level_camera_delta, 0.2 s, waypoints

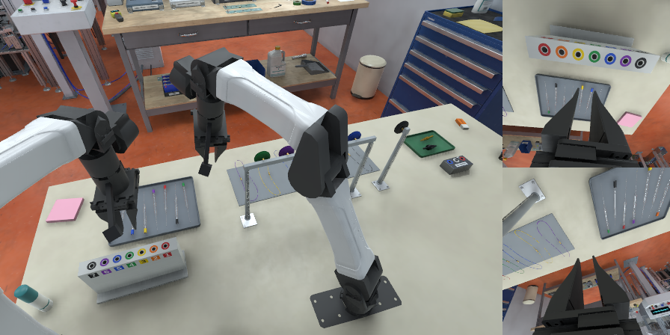R -103 466 483, -15 94 29, -98 -11 -17, 22. L -271 509 315, -1 100 3, -97 -1 -23, 25. Camera 647, 0 72 70, 100 0 0

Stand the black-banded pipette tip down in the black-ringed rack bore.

R500480480513501503500 L500510520500500500498
